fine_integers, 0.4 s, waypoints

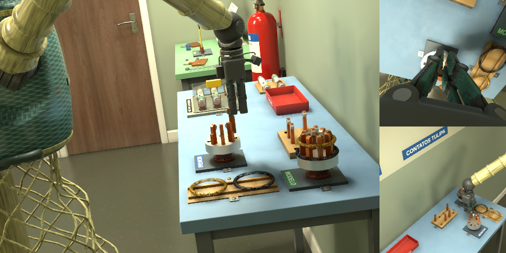R 689 -343 1042, 0 1 -100, -13 -99 -1, 9. Base. Camera 371 -1821 1493, 11 95 -31, 98 -16 -13
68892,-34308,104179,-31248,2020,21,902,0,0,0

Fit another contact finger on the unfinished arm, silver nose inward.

68892,-34308,103179,-31245,2020,25,22,56,1,-3
